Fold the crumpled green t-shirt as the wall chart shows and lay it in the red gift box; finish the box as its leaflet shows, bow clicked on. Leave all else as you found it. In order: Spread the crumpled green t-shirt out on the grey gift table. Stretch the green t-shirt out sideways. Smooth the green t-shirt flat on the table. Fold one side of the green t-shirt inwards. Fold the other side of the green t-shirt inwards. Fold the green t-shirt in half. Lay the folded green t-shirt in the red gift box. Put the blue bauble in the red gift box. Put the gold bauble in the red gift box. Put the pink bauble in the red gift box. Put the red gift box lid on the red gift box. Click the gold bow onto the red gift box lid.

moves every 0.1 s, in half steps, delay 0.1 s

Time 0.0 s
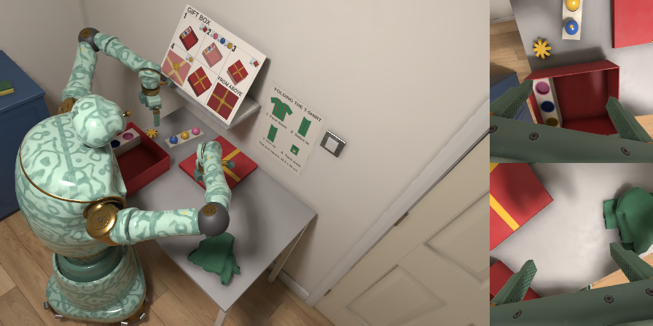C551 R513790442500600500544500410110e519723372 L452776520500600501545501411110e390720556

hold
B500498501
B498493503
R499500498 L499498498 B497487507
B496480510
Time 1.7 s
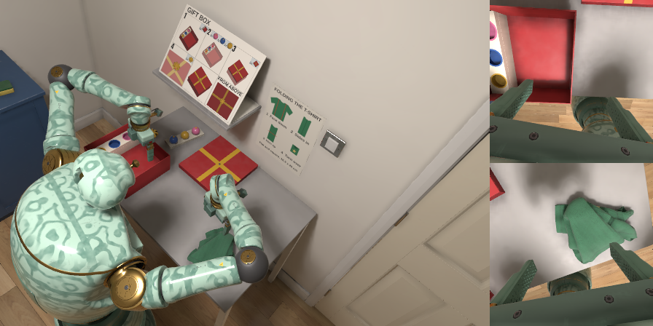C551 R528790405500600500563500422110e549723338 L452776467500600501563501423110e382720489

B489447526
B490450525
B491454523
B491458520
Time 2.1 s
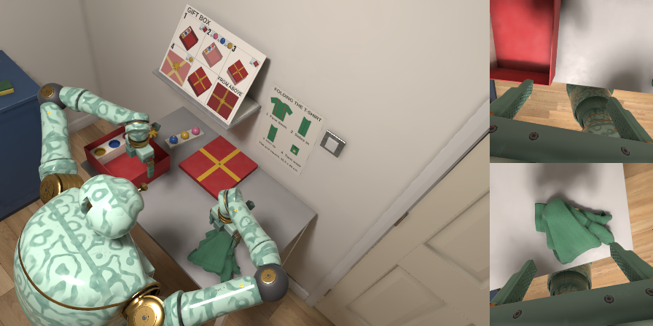C551 R535790393499600500568501427110e561723328 L454776449500600501569501428110e383720466

B492462518
B493468515
B494475512
B496481510
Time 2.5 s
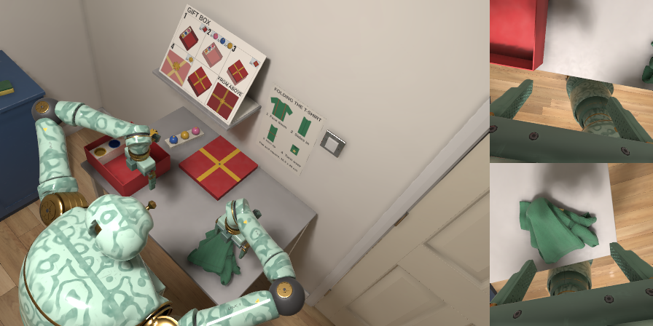C551 R540790385499600500572501430110e569723322 L457776438500600501573501431110e385720451

B498487507
B499494503
hold
hold
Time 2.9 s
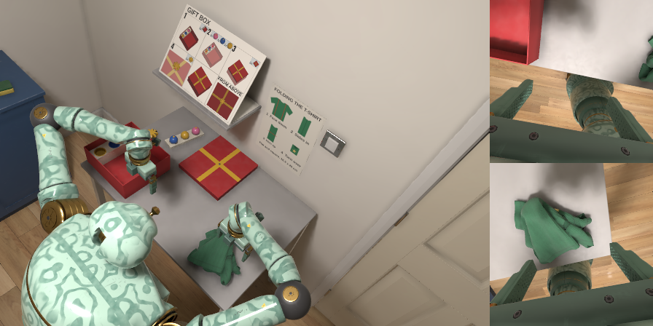C551 R542790384499600500573501431110e571723321 L457776435500600501573501432110e385720447

hold
hold
R500502500e498496501 L500500500e500492500
Re496492501 L500502500e502486499
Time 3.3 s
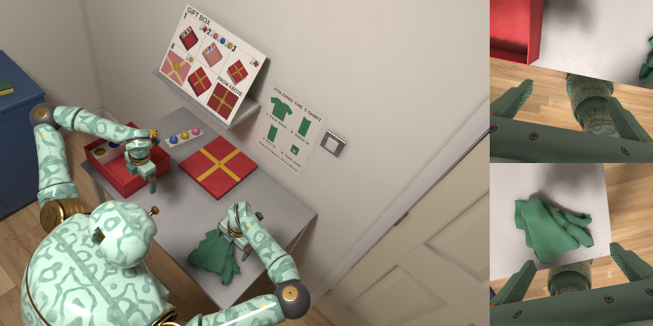C551 R541791384499600500573500431110e571723321 L457776435500600501573501432110e385719447

R499500498e496488501 Le502482499
Re496488500 Le502482499
Re494484500 Le502476499
Re494484502 Le502474499
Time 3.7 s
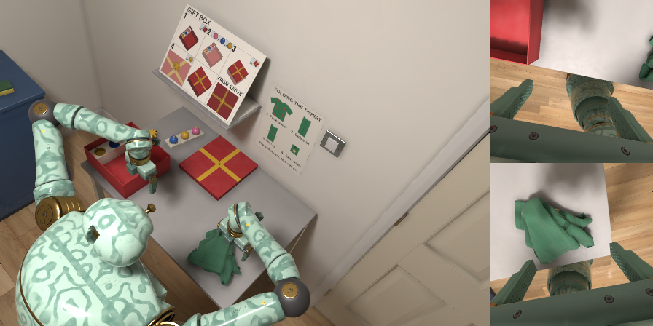C551 R541791384499600500573500431110e570719321 L457776435499600501573501432110e386715447

Re493482503 Le502472499
R500502500e493482503 Le504472499
Re493482503 Le504470499
Re493482503 Le504472499
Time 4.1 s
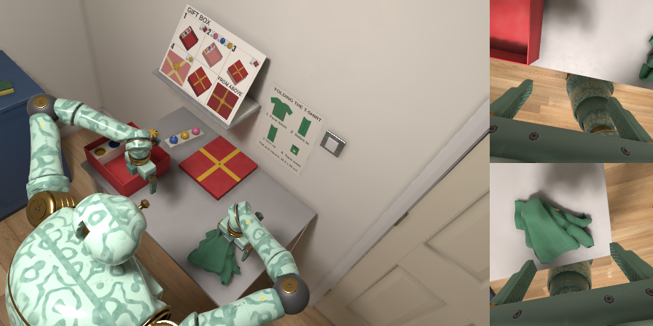C551 R542791384499600500573500431110e568715321 L457776435499600501573501432110e387708447

Re492482501 L500498500e504474499
R499498498e494484500 Le504476500
Re492482501 Le506474500
Re493484503 L499498498e506476500
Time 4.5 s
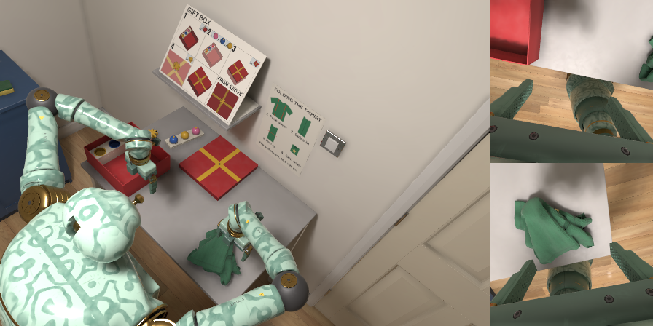C551 R542791384499600500573500431110e567711322 L457776435499600501573501432110e388702447

Re494488502 Le504482499
R498498501e496490501 L500498500e502486499
Re497494499 L498496501e502488499
R500496500
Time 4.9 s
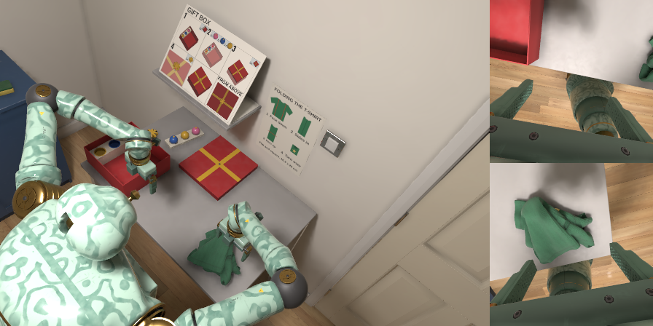C551 R541791384499600500573500431110e566709323 L457776435499600501573501432110e389698446

L499498498
hold
hold
hold
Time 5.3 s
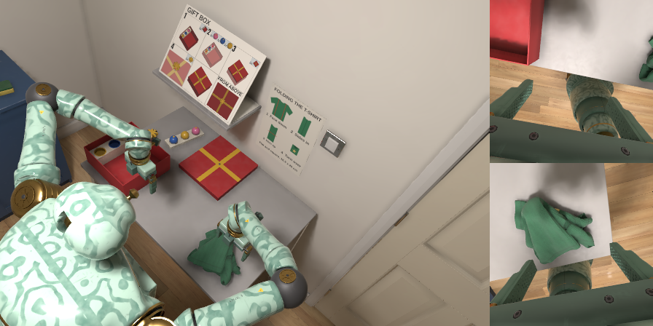C551 R541791384499600500573500431110e566709323 L457776435500600501573501432110e389698447

hold
R497498499
R493502499501502504500
R480506499504508509500e501500497
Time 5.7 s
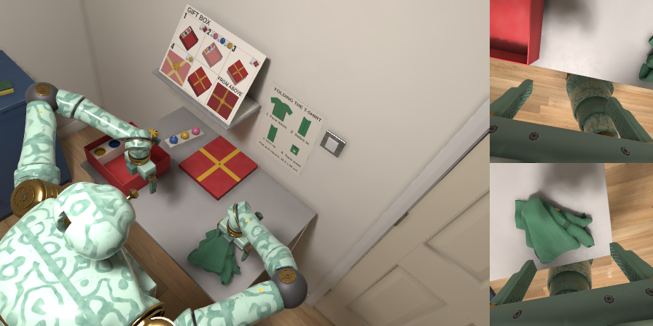C551 R541791384498600500572501431110e566710322 L457776435500600501573501432110e389698446

R468510500504514516500e501500497
R455512501506518519500e503508497
R444516501506524526500e504512494
R434514503505532535500e504514494
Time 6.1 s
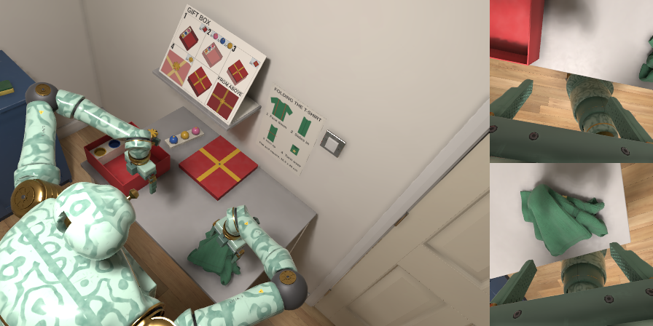C551 R531794384484599505561514422110e566711322 L457776435500600501573501432110e389698446

R423510503505540539500e505516491
R415506504503546544500e506520489
R412500507499554552500e507522486
R411492508495562558500e504524490
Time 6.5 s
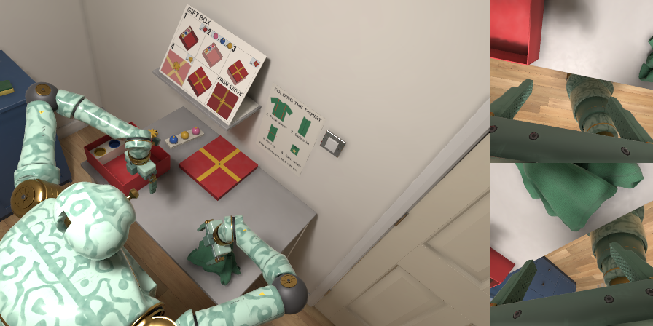C551 R513795386456588518522530407110e567715320 L457776435500600501573501432110e389698446

R415482513489568563500e506524487
R425476517483574565500e507526484
R440474522477580567500e508528482
R457472526473584571500e506530483
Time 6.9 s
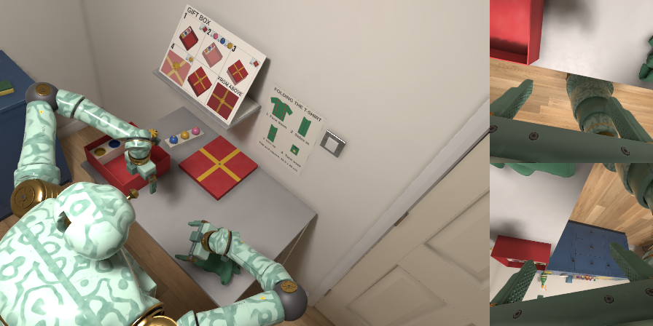C551 R497791390435564541456512411110e568720317 L457776435500600501573501432110e389698446

R476474527467588574500
R496482523463590575500
R516494519463590573500
R535508512461590570500e503532480
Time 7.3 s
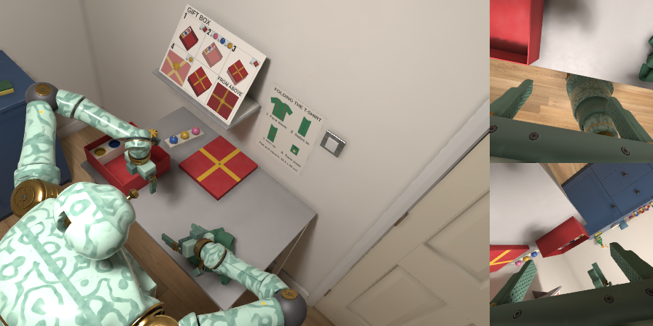C551 R496787396444544570419455462110e569726313 L457776435500600501573501432110e389698446

R548522500461588565500e502524484
R553532487462586561500e501524482
R559542474464584555500e501524482
R560546461467580546500e500522485
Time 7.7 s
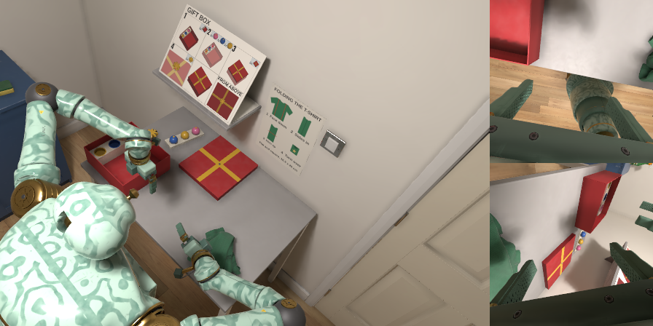C551 R508794393475547585448420529110e570731309 L457776435500600501573501432110e389698446

R558548451470576538500e502520484
R552548442472570533500e499518487
R546544438476564527500e501516487
R541538436480556521500e500512489
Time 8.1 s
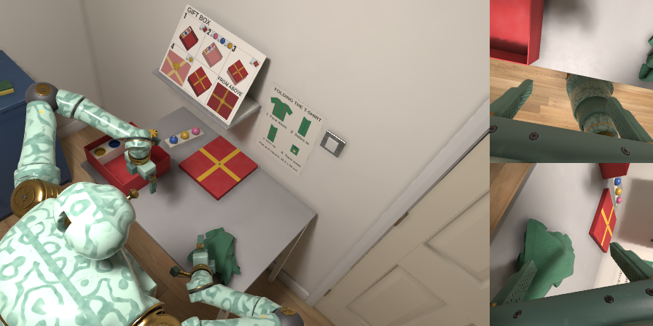C551 R519805380506562578495422562110e570735306 L457776435500600501573501432110e389698446

R534530439482548514500e499510492
R526524446485540510500e499512492
R521518455488532507500e498510494
R516512464491524504500e499506498
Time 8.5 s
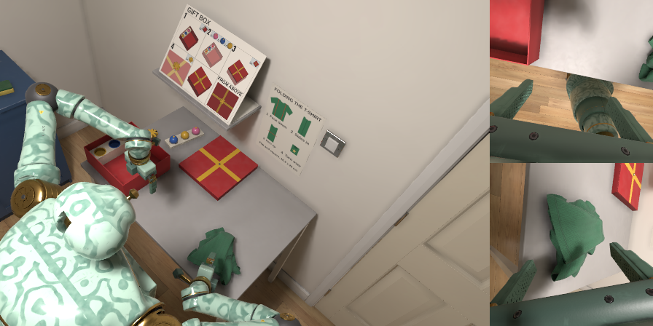C551 R525810368522572566523431568110e570738303 L457776435500600501573501432110e389698446

R510508472494518502500e499504498
R505506485496510501500
R502502495
hold
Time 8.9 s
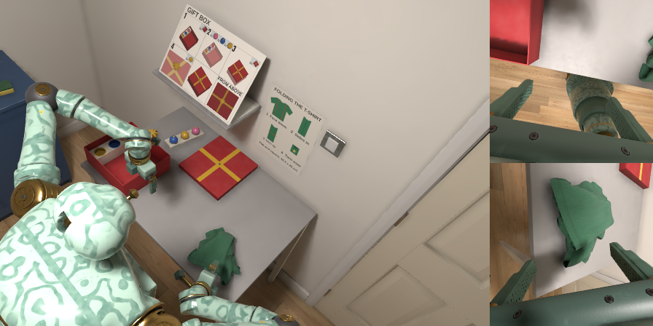C551 R527812364527574561530433568110e569738303 L457776435500600501573501432110e389698446

hold
L510508492500498500496
L522520485500498500487
L534534478
L545542471500500500490
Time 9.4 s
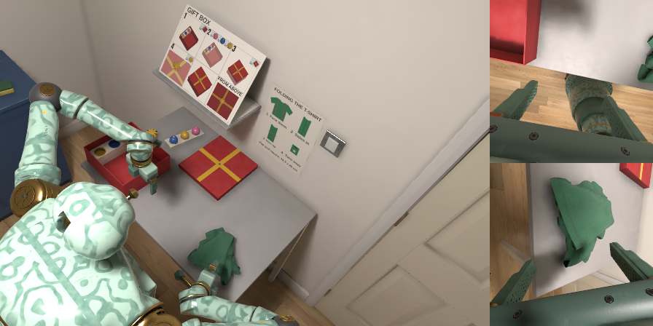C551 R527812364527574561530433568110e569738303 L460779433500600501574501432097e396699448

L551548466
L556552462500498500491
L558554462
L558554462499500498490
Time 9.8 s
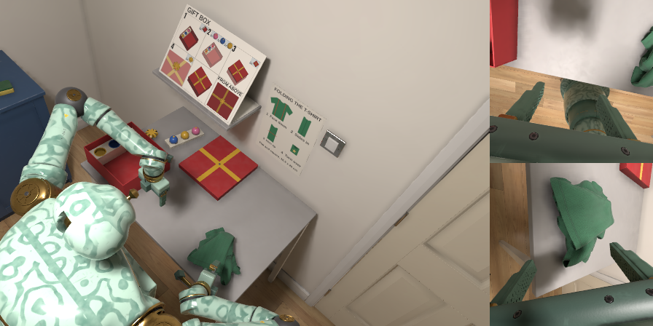C551 R527812364527574561530433568110e569738303 L472790425499600501574501433078e414705450

L558554462
L558556462501500497490
L558556462
L558554462499498498491
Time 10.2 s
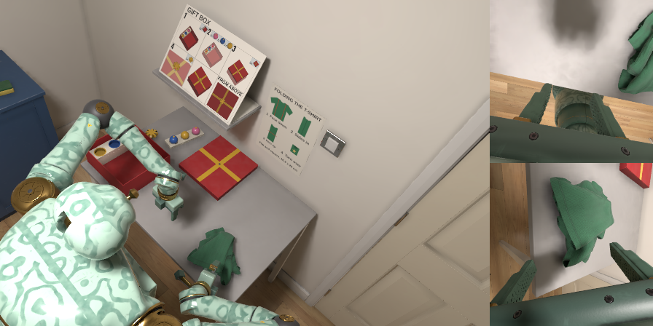C551 R527812364527574561530433568110e569738303 L485803416499600501574501433058e432714447

L555550465
L548546470500500500496
L538536476
L526524483501500497500
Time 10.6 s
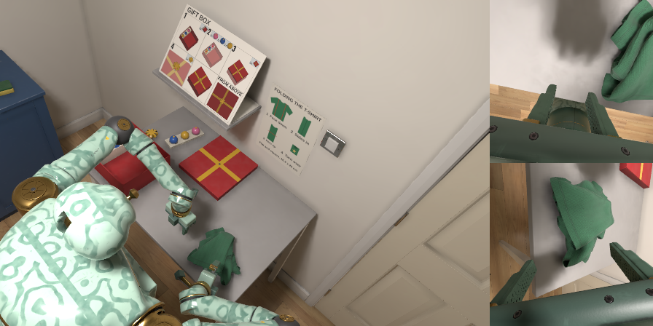C551 R527812364527574561530433568110e569738303 L496814408499600500574501433045e444722441

L512512493
L504502499
hold
hold
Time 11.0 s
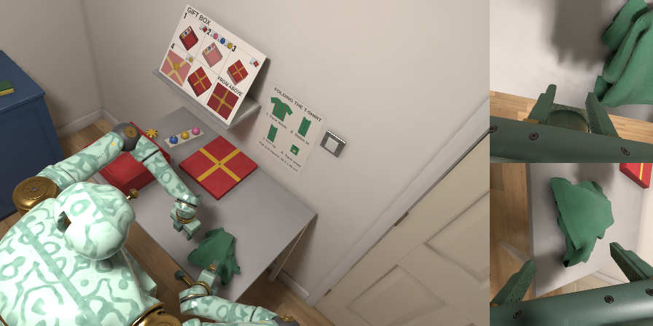C551 R527812364527574561530433568110e569738303 L499816407500600500575500433045e446724440

L501504497
L503512497
L506520493
L509524490
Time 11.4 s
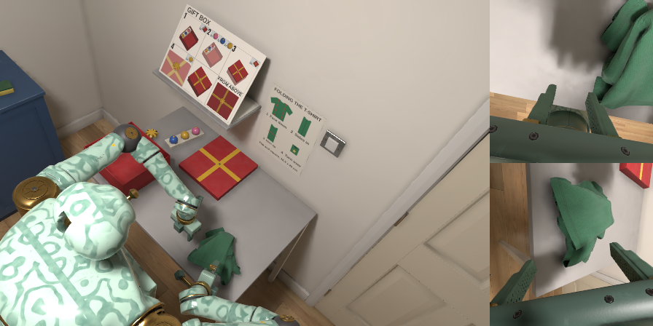C551 R527812364527574561530433568110e569738303 L500819406500600500574500433045e447726439

L511526489
L513526488
L516526487
L516526485
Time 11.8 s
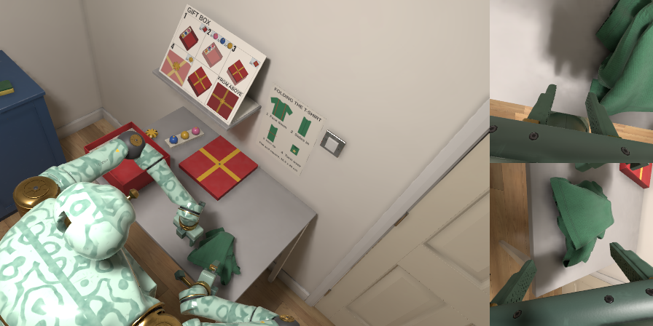C551 R527812364527574561530433568110e570738303 L503825403500600500575500433045e451731436

L517526483
L519522484
L519514484500498500500
L519506482
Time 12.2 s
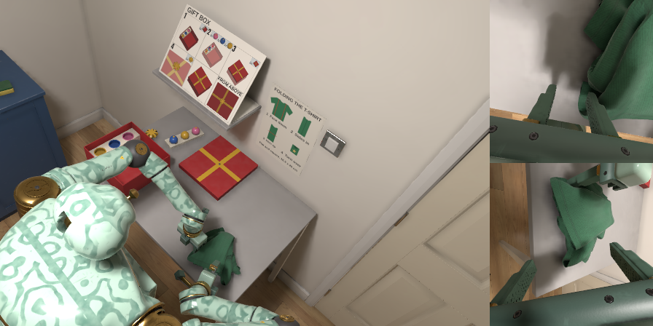C551 R527812364527574561530433568110e569738303 L507830400500600500575500434045e455735432

L516502485
L511498489
L506498493
hold
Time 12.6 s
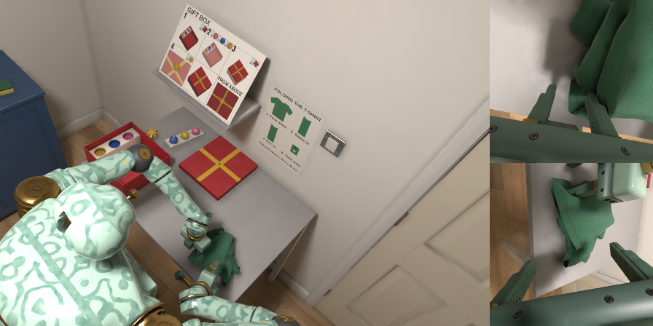C551 R527812364527574561530433568110e569738303 L510830397500600500575500434045e457736429

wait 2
L500500500
L500504500
L500508500
L498508501500502500500
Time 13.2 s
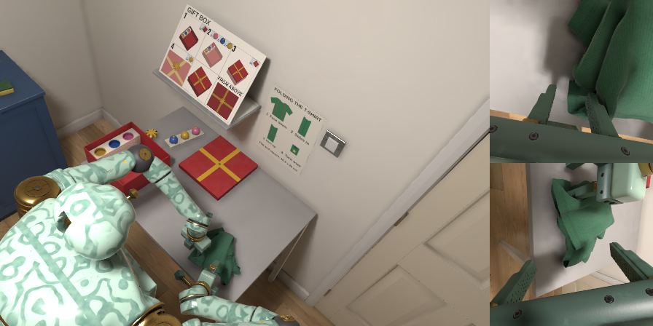C551 R527812364527574561530433568110e569738303 L510831397500600500575500434045e458736429

L498508501
L500508500
L500506500
L500506500
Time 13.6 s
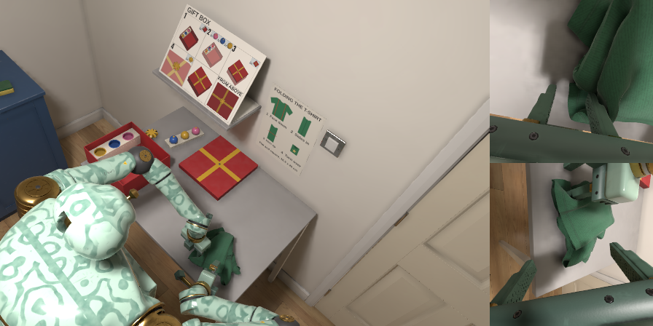C551 R527812364527574561530433568110e569738303 L510833397500600500575500433045e458738429

L500508500
L500508500
L500500500
hold
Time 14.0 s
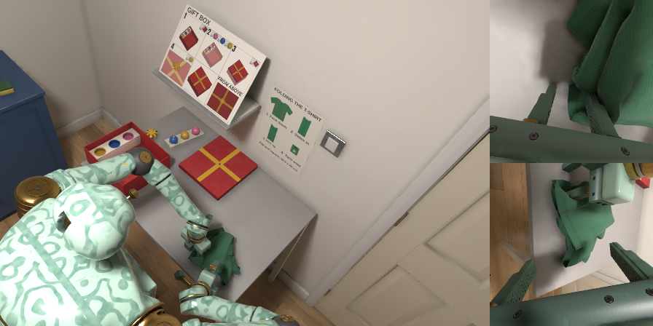C551 R527812364527574561530433568110e569738303 L510834397500600500574500433045e458738428

L500500500
hold
hold
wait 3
L499502498500500500493
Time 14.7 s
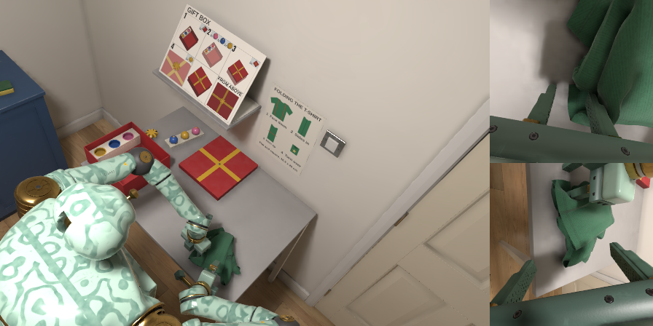C551 R527812364527574561530433568110e570738303 L510834397500600500574500433045e458738428

L499504498
L498502501500500500492
L498502501
hold
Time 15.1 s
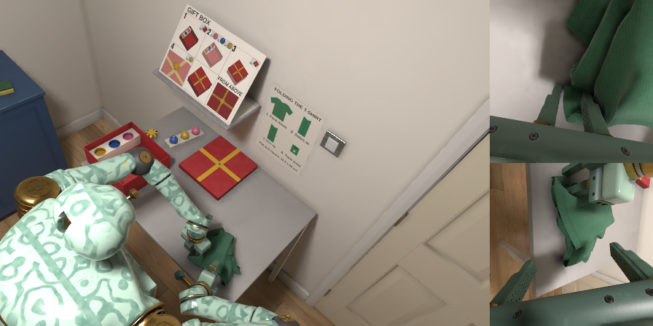C551 R527812364527574561530433568110e569738303 L510834397501600500574499433030e458738429

L498504501
hold
L498504501
hold
L498506501
hold
L498504501
L498504501501500502492
hold
L496506501500500500491
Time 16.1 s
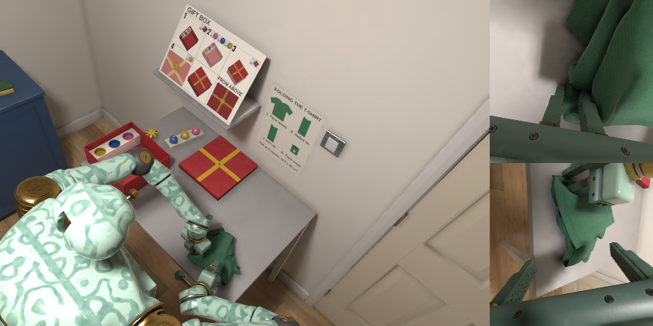C551 R527812364527574561530433568110e569738303 L510834397500600500574500433022e458738428

hold
L496504501501500502495
hold
L498504501501500502495
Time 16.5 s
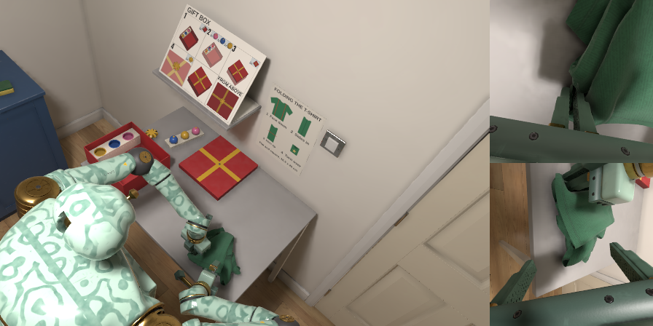C551 R527812364527574561530433568110e569738303 L510834397501600500574499433008e458738428

hold
L498506501
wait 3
L498504501
hold
hold
L498496501500494500500
L496490501500488500500
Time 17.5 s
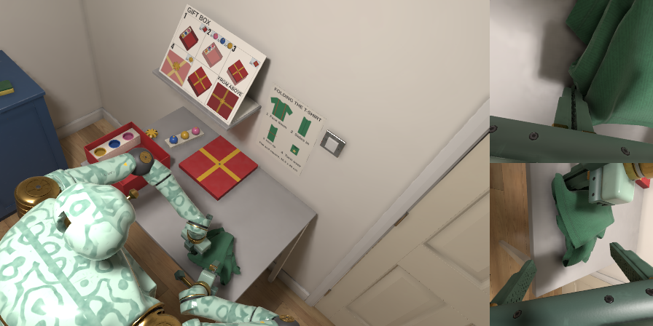C551 R527812364527574561530433568110e570738303 L510834397500600500575500433003e458738429

L494482502500482500500
L493474503500476500500
L491470504501472502500
L489470504501472502500
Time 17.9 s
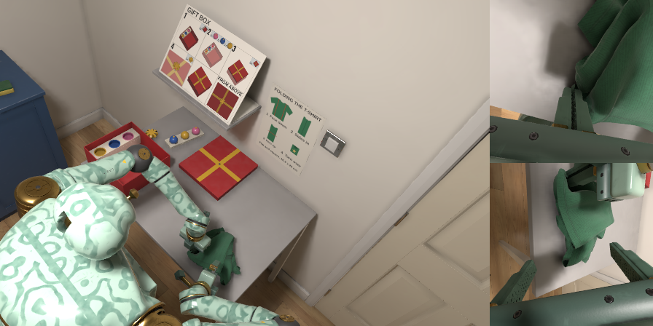C551 R527812364527574561530433568110e570738303 L509829398500600500584500446003e456735431

L487472505500470500500
L487478505500470500500
L486482508500470500500
L485482510500470500500
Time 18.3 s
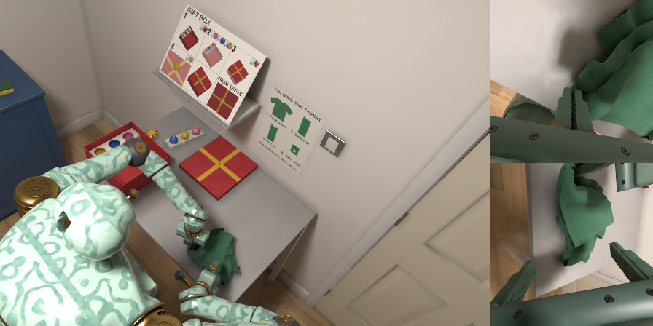C551 R527812364527574561530433568110e570738303 L506824399500600500594500466003e452732434

L483484511500470500500
L481486512501470502500
L479488513501470502500
L479488513500470500500
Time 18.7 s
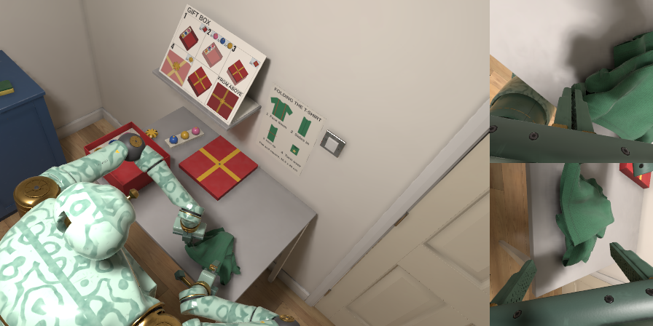C551 R527812364527574561530433568110e570738303 L503820402500600500599500489003e448731438

L478488515500470500500
L477488518500470500500
L475490519500470500500
L473492519500470500500
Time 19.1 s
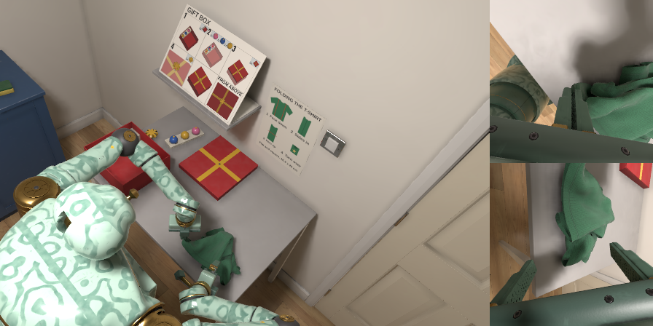C551 R527812364527574561530433568110e570738303 L498818406500600500599500513003e442730442

L473494519500472500500
L473494519500470500500
L472496522501470502500
L468496523501470502500
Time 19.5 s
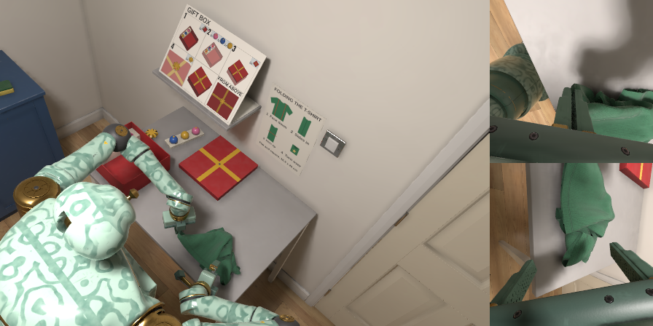C551 R527812364527574561530433568110e570738303 L492817410500600500594500535003e435730445

L467496526500470500500
L466496527500470500500
L463496530500470500500
L461498531500470500500
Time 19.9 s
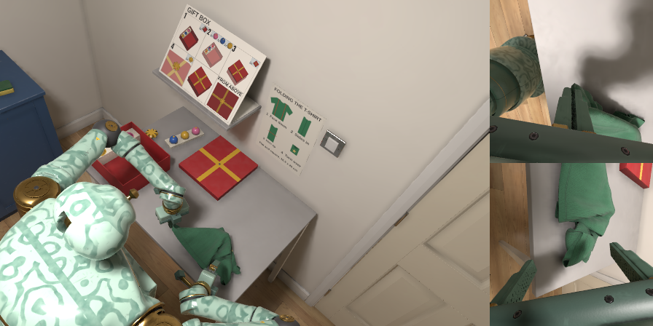C551 R527812364527574561530433568110e570738303 L484816416500600500583500556003e425730448

L463498530501472502500
L466498529501476502500
L473498524500480500500
L480500515500486500500
